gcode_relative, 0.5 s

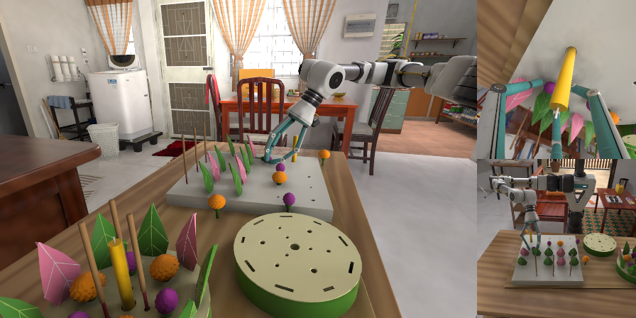R 562 -274 838, 51 19 -84, -27 96 5, 25, tips 0 -40 199, 7 4 200, -7 4 200. Camera 490 442 1105, 22 -91 -35, -97 -23 0

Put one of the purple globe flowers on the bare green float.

G91 G1 X0.1 Y0.1 Z0.0 A0.0 B0.0 C0.0 S16.3
M100 (thumb) 0.0 12.8 1.2
